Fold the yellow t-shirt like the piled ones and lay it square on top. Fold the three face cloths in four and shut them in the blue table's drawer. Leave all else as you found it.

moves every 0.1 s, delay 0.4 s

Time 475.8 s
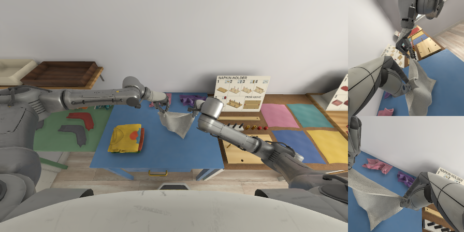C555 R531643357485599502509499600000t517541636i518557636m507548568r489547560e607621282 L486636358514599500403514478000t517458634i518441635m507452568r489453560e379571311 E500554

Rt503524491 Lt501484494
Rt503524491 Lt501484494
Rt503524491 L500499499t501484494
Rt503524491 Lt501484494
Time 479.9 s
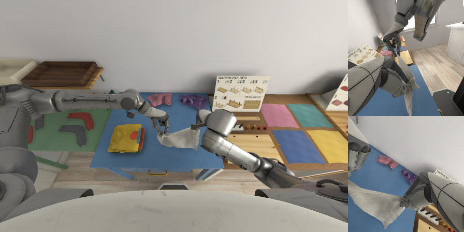C555 R531633329492600498500502600000t517541636i518557636m507548568r489547560e600632270 L486637322513590458401509487000t517458634i518441635m507452568r489453560e377569310 E500554

R500509518497500500500t503524491 L500508521497500501500t501484494e516507510
R500510518497500500500t503524491 L500509523t501484494e517509509
R501511518497500500500t503524491 L500510523499500500500t501484494e517510508
R501512519497500501500t503524491 L500511522t501484494e517510508
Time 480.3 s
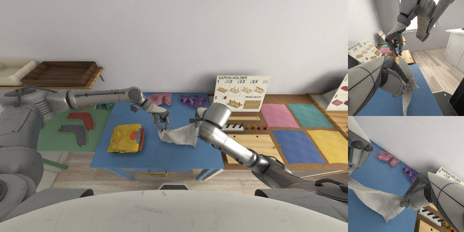C555 R531639336493599491500509600000t517541636i518557636m507548568r489547560e598631272 L486642331514586451401508486000t517458634i518441635m507452568r489453560e382574312 E500554

R501512518498500501500t503524491 L500511520502500500500t501484494e515509507
R500512517498500500500t503524491 L500512520503500500500t501484494e515509506
R500512517498500500500t503524491 L500512520503500500500t501484494e516509506
R500512518498500500500t503524491 L500513520503500501500t501484494
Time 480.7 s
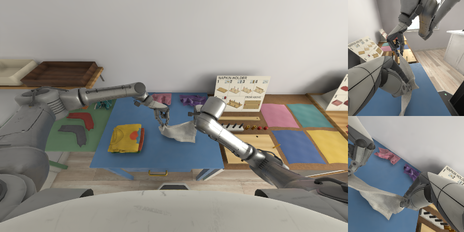C555 R531643344493599486500514599000t517541636i518557636m507548568r489547560e597630277 L486646341513584448401507486000t517458634i518441635m507452568r489453560e389577316 E500554

R500513517t503524491 L501513519503500501500t501484494
R500513517499501500500t503524491 L501513519504500500500t501484494
R500514517t503524491 L500514518506500500500t501484494
R501514517502500500500t503524491 L500515517507500500500t501484494
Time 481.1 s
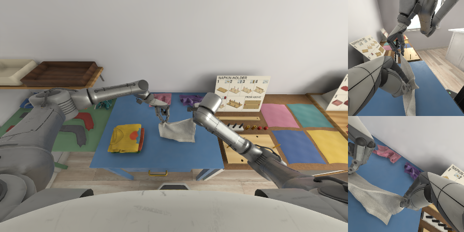C555 R531649352493598482500518598000t517541636i518557636m507548568r489547560e596628280 L485651350514586450401508486000t517458634i518441635m507452568r489453560e394581318 E500554

R501515517t503524491 L500515517508499500500t501484494
R500515517503500500500t503524491 L500515516508500500500t501484494
R500516517503500500500t503524491 L500515516509500500500t501484494
R500516517504500500500t503524491 L500515516509500501500t501484494e513506503
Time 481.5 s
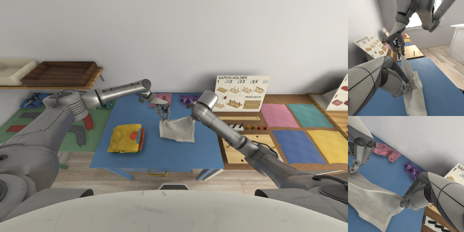C555 R531655360493598479500521598000t517541636i518557636m507548568r489547560e593627283 L486658359513588455401508487000t517458634i518441635m507452568r489453560e401584319 E500554

R500516516t503524491 L500516515509500501500t501484494e513505503
R500514514503500500500t503524491 L500514513508500500500t501484494
R500508508t503524491 L500507506t501484494
Rt503524491 L500501501t501484494
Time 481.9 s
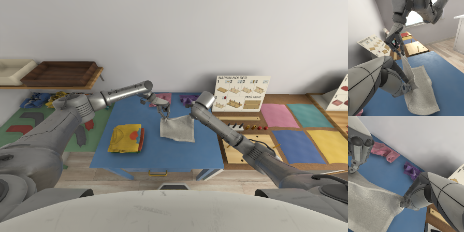C555 R531662368493598482500518598000t517541636i518557636m507548568r489547560e591627285 L486665367514593465401510488000t517458634i518441635m507452568r489453560e405588320 E500554

R500499498t503524491 Lt501484494
Rt503524491 Lt501484494
Rt503524491 Lt501484494
Rt503524491 Lt501484494
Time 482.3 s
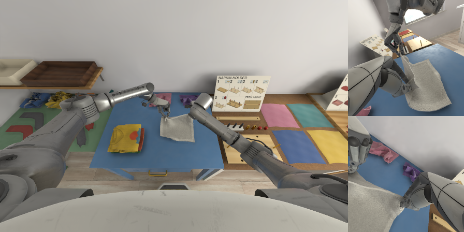C555 R531668374493599485500515599000t517541636i518557636m507548568r489547560e589627286 L486671373513596474401511489000t517458634i518441635m507452568r489453560e408590320 E500554

Rt503524491 Lt501484494
Rt503524491 L501499498t501484494
Rt503524491 Lt501484494
Rt503524491 Lt501484494
Rt503524491 Lt501484494
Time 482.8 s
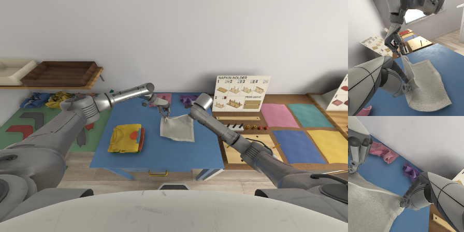C555 R531668374493599486500514599000t517541636i518557636m507548568r489547560e589627286 L486671373513596474401511489000t517458634i518441635m507452568r489453560e408590320 E500554

Rt503524491 L500498499t501484494
R500492495501500501500t503524491 L500491495499500500500t501484494
R500482489t503524491 L500482490498500500500t501484494
R500476485502500500500t503524491 L499476486498500500500t501484494
R500475483502500500500t503524491 L499474484497500500500t501484494
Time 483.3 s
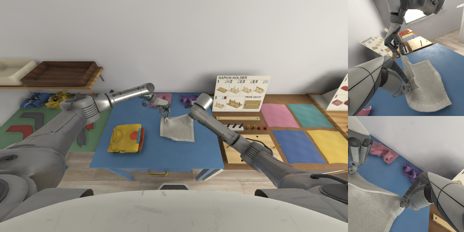C555 R531668374493599486500514599000t517541636i518557636m507548568r489547560e590627286 L486671373513596474401511489000t517458634i518441635m507452568r489453560e408590320 E500554

R500476483502500500500t503524491e507498498 L499475483497500499500t501484494
R500477483t503524491e507497499 L500476484497500499500t501484494e488486500
R500477483501500500500t503524491 L500477483496500500500t501484494
R500477483501500500500t503524491 L500477483496500500500t501484494
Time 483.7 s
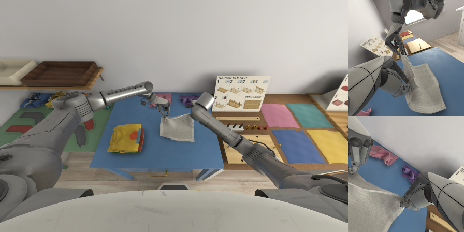C555 R531661369493599488500512599000t517541636i518557636m507548568r489547560e591628284 L486664369513595472401510488000t517458634i518441635m507452568r489453560e404587320 E500554

R500477482501500500500t503524491 L500478482497500500500t501484494
R499477482t503524491 L500478481497500500500t501484494
R500477482t503524491 L500479480496500500500t501484494
R500478481t503524491 L500479481t501484494
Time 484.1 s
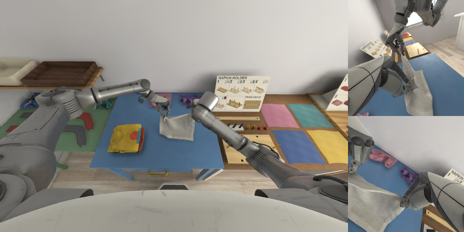C555 R531651363492599491500509600000t517541636i518557636m507548568r489547560e594628282 L486654362514593467401510487000t517458634i518441635m507452568r489453560e397581319 E500554

R500479481t503524491 L500479480497500499500t501484494
R500479481t503524491 L500480479497500499500t501484494e491488498
R500478480t503524491 L500481479496500500500t501484494
R500479480t503524491 L501481479t501484494
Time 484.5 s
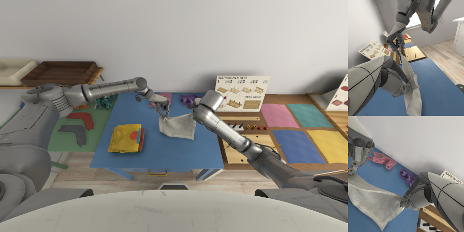C555 R531642356492599492500508600000t517541636i518557636m507548568r489547560e596628281 L486645354514592463401509487000t517458634i518441635m507452568r489453560e391576318 E500554

R500485486t503524491 L500487484498501500500t501484494
R500493493t503524491 L500494492t501484494
Rt503524491 L500498498499500500500t501484494
Rt503524491 Lt501484494
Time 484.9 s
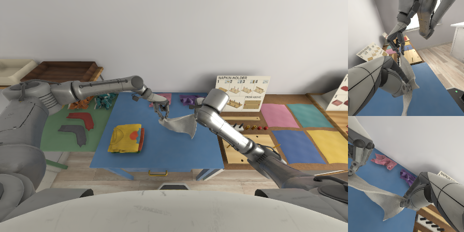C555 R531633347492599492500508600000t517541636i518557636m507548568r489547560e596628281 L486637346514590460401509486000t517458634i518441635m507452568r489453560e386570316 E500554

Rt503524491 Lt501484494
Rt503524491 Lt501484494 B499500500
Rt503524491 Lt501484494 B491500500
Rt503524491 Lt501484494 B477500500
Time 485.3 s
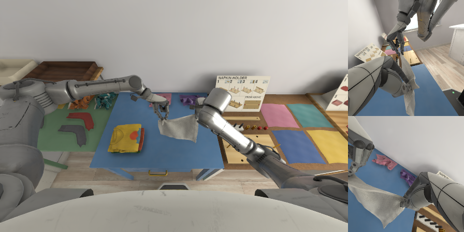C555 R531631345492599492500509600000t517541636i518557636m507548568r489547560e595628282 L486634343514590458401509486000t517458634i518441635m507452568r489453560e384568315 E500554

R500498496t503524491 Lt501484494 B461500501
Rt503524491 Lt501484494 B450501501
Rt503524491 Lt501484494 B443501501
Rt503524491 Lt501484494 B441501500
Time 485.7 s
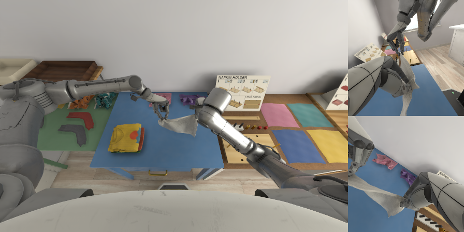C555 R531631344492599491500509600000t517541636i518557636m507548568r489547560e595627281 L486635342514590458401509486000t517458634i518441635m507452568r489453560e384568314 E500554

Rt503524491 Lt501484494 B444501501
Rt503524491 Lt501484494 B453501501
Rt503524491 Lt501484494 B465500501
Rt503524491 Lt501484494 B480500500
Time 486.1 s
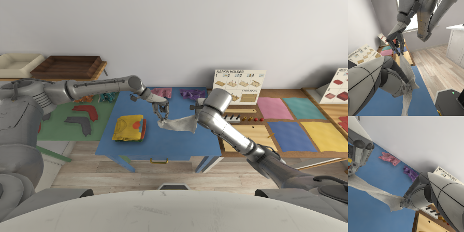C555 R531630344492599492500508600000t517541636i518557636m507548568r489547560e595628285 L485634342514590459401509487000t517458634i518441635m507452568r489453560e384568319 E500554

Rt503524491 Lt501484494
Rt503524491 Lt501484494
Rt503524491 Lt501484494
Rt503524491 Lt501484494
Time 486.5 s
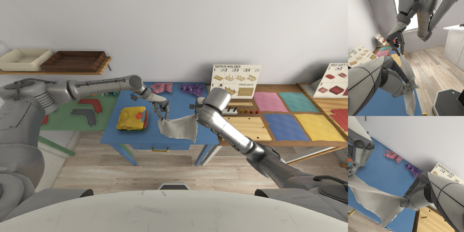C554 R531630346492599492500508600000t517541636i518557636m507548568r489547560e595628285 L486634344514590459401509486000t517458634i518441635m507452568r489453560e385569318 E500554

Rt503524491 Lt501484494
Rt503524491 Lt501484494
Rt503524491 Lt501484494
Rt503524491 Lt501484494
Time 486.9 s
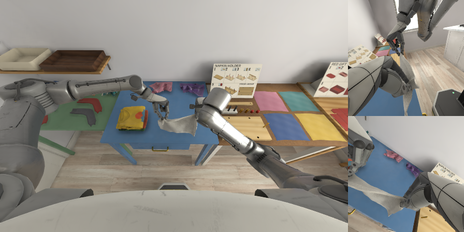C555 R531631345492599491500509600000t517541636i518557636m507548568r489547560e595627281 L486635343514590458401509486000t517458634i518441635m507452568r489453560e384569314 E500554

Rt503524491 Lt501484494
Rt503524491 Lt501484494
Rt503524491 Lt501484494
Rt503524491 Lt501484494
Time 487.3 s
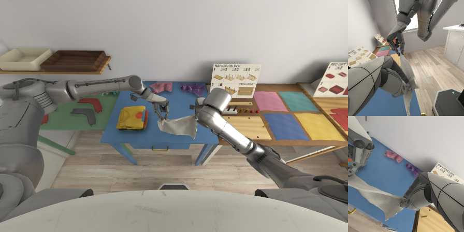C555 R531630345492599492500509600000t517541636i518557636m507548568r489547560e595628282 L485634343514590458401509486000t517458634i518441635m507452568r489453560e384568316 E500554

Rt503524491 Lt501484494
R501500494t503524491 L501499495t501484494
R501500485t503524491 L501500486499500500500t501484494
R501500476t503524491 L501501477498500500500t501484494
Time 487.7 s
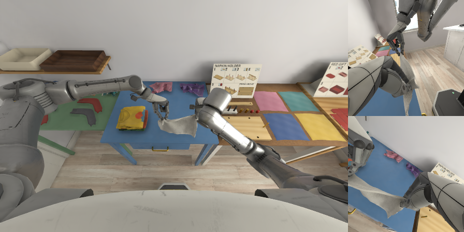C555 R531631345492599491500509600000t517541636i518557636m507548568r489547560e595628282 L486634343514590458401509486000t517458634i518441635m507452568r489453560e384568315 E500554

R501501472t503524491 L501502474498500500500t501484494
R501502473t503524491 L501503474498500500500t501484494
R501504474t503524491 L502504476497500500500t501484494
R501506475t503524491 L502505476497501500500t501484494e497502497
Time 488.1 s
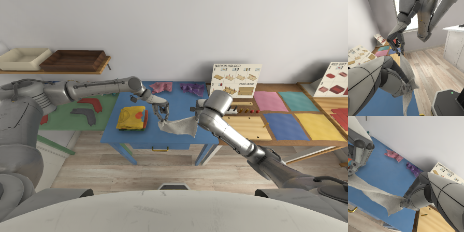C555 R531631341492599491500509600000t517541636i518557636m507548568r489547560e596628280 L486634339514589457401509486000t517458634i518441635m507452568r489453560e383568314 E500554

R501508476t503524491e495511479 L501507476497501500500t501484494e498503497
R501509478499500499500t503524491e483518472 L501510477497500500500t501484494e498506496
R500512480t503524491e483516472 L500513478497500500500t501484494
R500515484498500499500t503524491e493509476 L500515480497500500500t501484494
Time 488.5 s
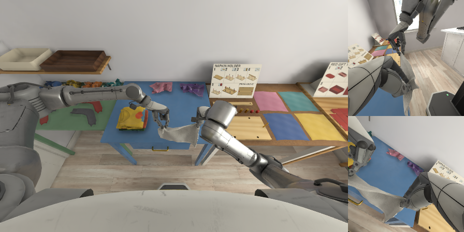C555 R532632331492599492500508600000t517541636i518557636m507548568r489547560e597631273 L486636329514588454401508486000t517458634i518441635m507452568r489453560e380569312 E500554

R500518488t503524491e501504481 L500519483t501484494
R501520491498500500500t503524491 L501521486498500500500t501484494
R501521493498500500500t503524491 L501523489t501484494
R501522495498500500500t503524491 L501524492499500500500t501484494
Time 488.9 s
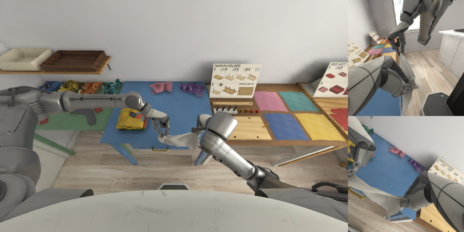C555 R532637322493599491501509600000t517541636i518557636m507548568r489547560e593637262 L486641320514586450401508486000t517458634i518441635m507452568r489453560e379571311 E500554

R500522496498500500500t503524491 L500524494t501484494
R500518497t503524491 L500519496t501484494
R500509498t503524491 L500510498500500500500t501484494
Rt503524491 Lt501484494
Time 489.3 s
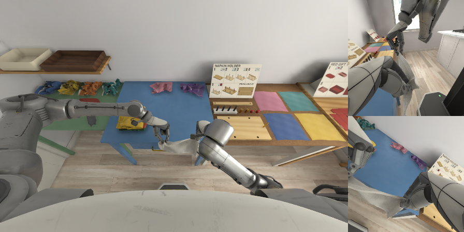C555 R532646319493599488500512599000t517541636i518557636m507548568r489547560e594639254 L486650314514584448401507486000t517458634i518441635m507452568r489453560e379577309 E500554

Rt503524491 Lt501484494
Rt503524491 Lt501484494
Rt503524491 Lt501484494
Rt503524491 Lt501484494
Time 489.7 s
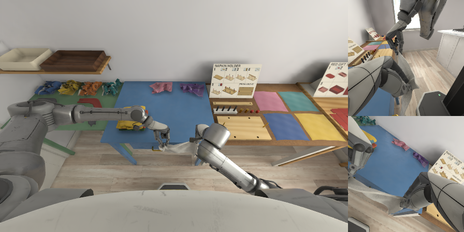C555 R532652318494599486501514599000t517541636i518557636m507548568r489547560e595639249 L486657314514584447401507486000t517458634i518441635m507452568r489453560e381582307 E500554

Rt503524491 Lt501484494
Rt503524491 Lt501484494
Rt503524491 Lt501484494
Rt503524491 Lt501484494
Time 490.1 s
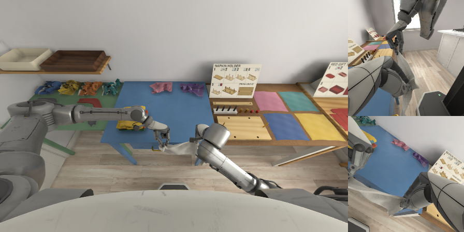C555 R532652318493599486501514599000t517541636i518557636m507548568r489547560e595639249 L486657314514584447401507486000t517458634i518441635m507452568r489453560e381582307 E500554

Rt503524491 Lt501484494
Rt503524491 Lt501484494
Rt503524491 Lt501484494
Rt503524491 Lt501484494
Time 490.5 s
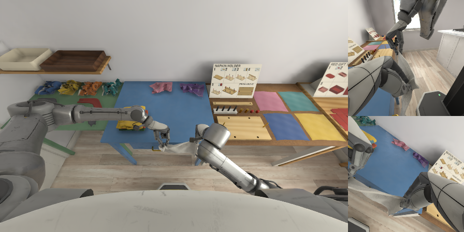C555 R532652318493599486501514599000t517541636i518557636m507548568r489547560e595639249 L486657314514584447401507486000t517458634i518441635m507452568r489453560e381582307 E500554

Rt503524491 Lt501484494
Rt503524491 Lt501484494
Rt503524491 Lt501484494
Rt503524491 Lt501484494
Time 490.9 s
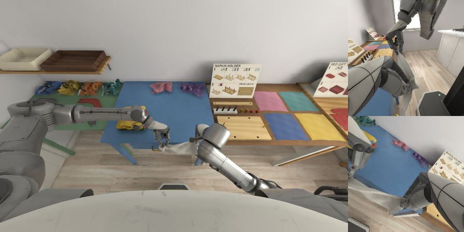C555 R532652318493599486501514599000t517541636i518557636m507548568r489547560e595639249 L486657314514584447401507486000t517458634i518441635m507452568r489453560e381582307 E500554

Rt503524491 Lt501484494
Rt503524491 Lt501484494
Rt503524491 Lt501484494
Rt503524491 Lt501484494
R501500501t503524491 L500500501t501484494
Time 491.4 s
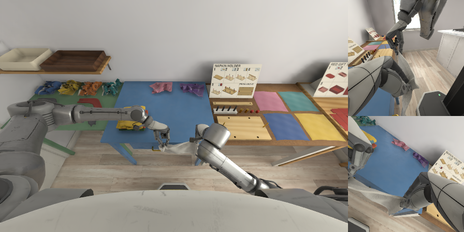C555 R532652318493599486501514599000t517541636i518557636m507548568r489547560e595639249 L486657314514584447401507486000t517458634i518441635m507452568r489453560e381582307 E500554

R501502508499500501500t503524491 L500501509t501484494
R500504515498501501500t503524491 L501503517t501484494
R500506519498501500500t503524491 L501504521t501484494
R501506519499500500500t503524491 L501505521t501484494e511503508
R501505518499500500500t503524491 L500504521t501484494e511502508
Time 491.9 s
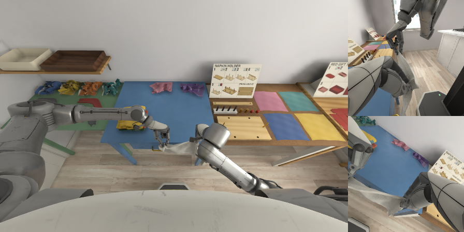C555 R532652319493599486500514599000t517541636i518557636m507548568r489547560e595639249 L486657314514584447401507486000t517458634i518441635m507452568r489453560e381583308 E500554

R501505518498500500500t503524491 L500504520t501484494
R500504519t503524491 L500503520t501484494
R500505519499500500500t503524491e499496517 L500504521t501484494
R500505519499500500500t503524491e499495517 L501503521t501484494
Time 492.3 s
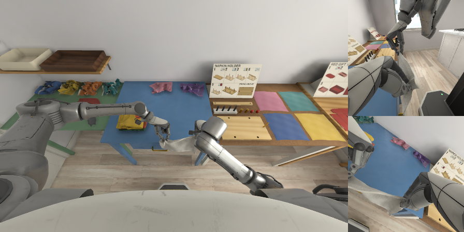C555 R532655326493598483501517599000t517541636i518557636m507548568r489547560e594639254 L487659323514584447401507486000t517458634i518441635m507452568r489453560e384584309 E500554

R501505519499500501500t503524491 L501503521502500501500t501484494
R501504519t503524491 L501503520503500501500t501484494
R501504519t503524491 L500503520505500500500t501484494
R500503519500500500500t503524491 L500502519505500500500t501484494
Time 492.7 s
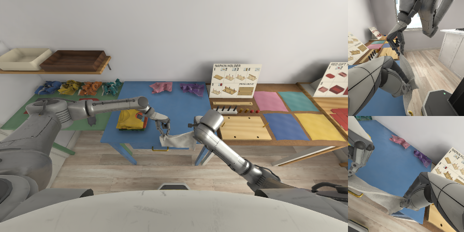C555 R532657335493598480501520598000t517541636i518557636m507548568r489547560e593637261 L486661333514584447401507486000t517458634i518441635m507452568r489453560e389586312 E500554

R500503519t503524491 L500502520505500500500t501484494
R500504520t503524491 L500502521506500500500t501484494e511500507
R500504520t503524491 L501502520506500500500t501484494e511499507
R501503520t503524491 L500502520505500500500t501484494
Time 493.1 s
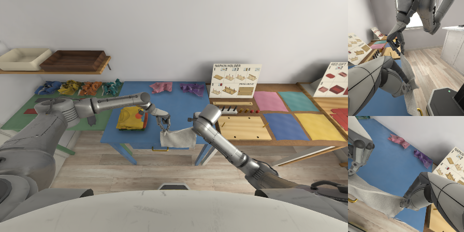C555 R532659343492597479501521598000t517541636i518557636m507548568r489547560e592636266 L487663342513586451401508486000t517458634i518441635m507452568r489453560e393587314 E500554

R501503519t503524491 L500502520505500500500t501484494
R500504519t503524491 L500503519506500500500t501484494
R500504520502500500500t503524491 L500503519507500500500t501484494
R501504520t503524491 L500503520507500500500t501484494
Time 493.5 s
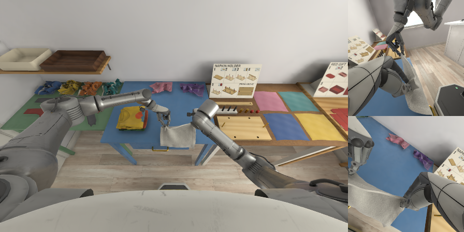C555 R532662352492597479501521598000t517541636i518557636m507548568r489547560e590634272 L487664351514589457401509487000t517458634i518441635m507452568r489453560e397587316 E500554

R501504520503500500500t503524491 L501503520508500500500t501484494
R500504520t503524491 L501503519508500501500t501484494
R500504520503501500500t503524491 L500503519508500501500t501484494e511500506
R500504520503501500500t503524491 L500504519508500500500t501484494e512501505
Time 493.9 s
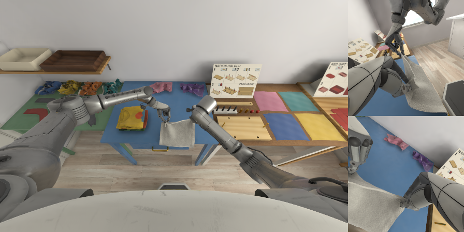C555 R532664361492598480501520598000t517541636i518557636m507548568r489547560e588633277 L487666360514593465401510488000t517458634i518441635m507452568r489453560e400588318 E500554

R500505520503500500500t503524491 L500505518508500500500t501484494e512503504
R500504520503500500500t503524491 L500505518508500500500t501484494e512504503
R501504517503500500500t503524491 L500504517508500500500t501484494
R501501511t503524491 L500501510t501484494
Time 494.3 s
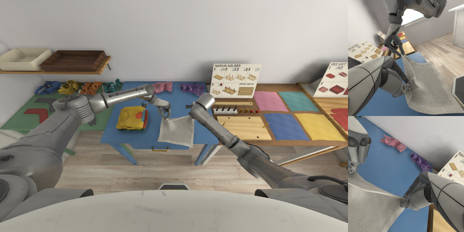C555 R532666370492598483501518598000t517541636i518557636m507548568r489547560e586631282 L487668370513596475401511489000t517458634i518441635m507452568r489453560e404589319 E500554

Rt503524491 Lt501484494
Rt503524491 L500499498501500500500t501484494
Rt503524491 L500499498t501484494
Rt503524491 Lt501484494
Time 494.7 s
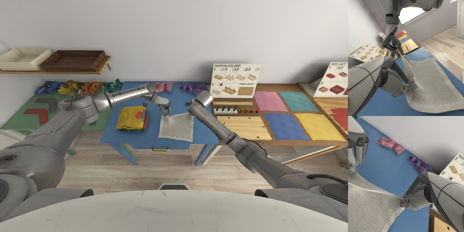C555 R533668378493599486501514599000t517541636i518557636m507548568r489547560e584629286 L487671378514598485401512491000t517458634i518441635m507452568r489453560e408590320 E500554

Rt503524491 Lt501484494
Rt503524491 Lt501484494
Rt503524491 Lt501484494
R500500494502500500500t503524491 L500499496501500500500t501484494
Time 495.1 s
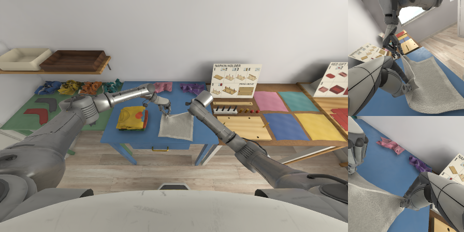C555 R533668379492599486501514599000t517541636i518557636m507548568r489547560e584629287 L487671378514598486401512491000t517458634i518441635m507452568r489453560e408590320 E500554

R500501486506501500500t503524491 L499500491503501500500t501484494
R499502480509502500500t503524491 L499502487504502500500t501484494
R499503478510502499500t503524491e506511475 L499502485505502500500t501484494
R499505479509501499500t503524491 L499503486505501500500t501484494
R499506480509501500500t503524491 L499504487505501499500t501484494
R499506481510502500500t503524491 L500505487504502499500t501484494
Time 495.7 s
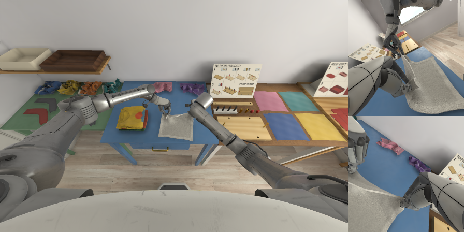C555 R533668376492599490502510599000t517541636i518557636m507548568r489547560e585631283 L487671377513598488401512491000t517458634i518441635m507452568r489453560e406590319 E500554

R499506480510502500500t503524491 L499505486504502500500t501484494
R498507480509501500500t503524491 L499504485504502500500t501484494e492500496
R499508480509501499500t503524491 L499505485504502499500t501484494
R499508481509502499500t503524491 L498506486503502499500t501484494
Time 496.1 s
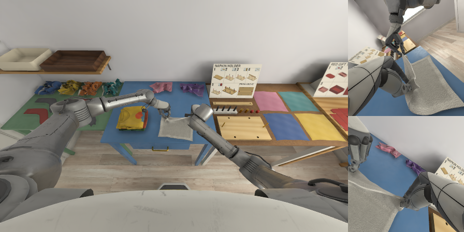C555 R532670369493600504504496600000t517541636i518557636m507548568r489547560e587636272 L486673372514599495401513494000t517458634i518441635m507452568r489453560e401591317 E500554

R498508481509502499500t503523491 L499507486502502500500t501484494
R498509481509502499500t503523491 L499507486503501500500t501484494
R499511482509501500500t503523492 L499508486503501500500t501484494
R499511482510501500500t503524492e497503474 L498508486503502500500t501484494
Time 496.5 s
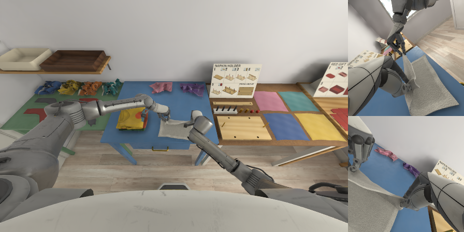C555 R532673362494598518506482598000t517541636i518557636m507548568r489547560e587640259 L486675367514599500401514498000t517458634i518441635m507452568r489453560e397591314 E500554

R499511483510502499500t503524492 L499509486503502500500t501484494
R499512484510502499500t503524492 L499509487502502500500t501484494
R498513484510502499500t503523491 L499511488501502500500t501484494
R498514485510501499500t503523491 L499511489501502500500t501484494
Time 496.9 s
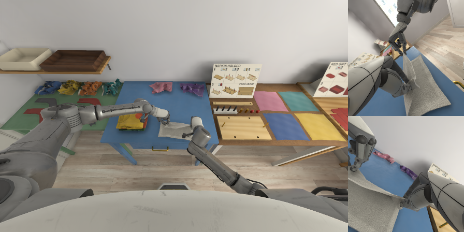C555 R531677355496595531509470595000t517541636i518557636m507548568r489547560e585643246 L485678361514599504401514501000t517458634i518441635m507452568r489453560e394593311 E500554

R499515485509501499500t503523491 L500511489501502500500t501484494
R499515486509501499500t503523491 L500511490500503500500t501484494
R499515487510501499500t503523492 L500513491500503500500t501484494
R499516488510501499500t503523492 L500513492500503500500t501484494
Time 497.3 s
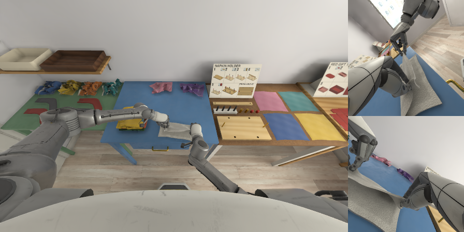C555 R530682349499590544511456589000t517542636i518558636m507548568r489547560e582644234 L485683357515599506401514504000t517458634i518441635m507452568r489453560e392596309 E500554

R499517489510501499500t503524492 L500513492500502500500t501484494
R499513492508500500500t503523492 L500510494500502500500t501484494
R500506496504500500500t503523491 Lt501484494
Rt503523491 Lt501484494
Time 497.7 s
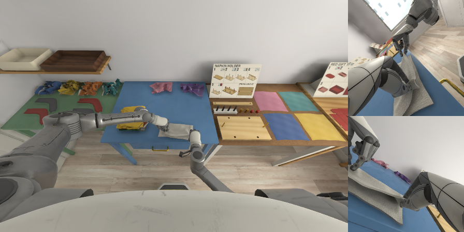C555 R530688344501583556511444582000t517541636i518557636m507548568r489547560e580644228 L484688353515599506401515508000t517458634i518441635m507452568r489453560e393599307 E500554

Rt503523491 Lt501484494
Rt503523492 Lt501484494
Rt503523492 Lt501484494
R500499499t503523492 L500500499500500501500t501484494
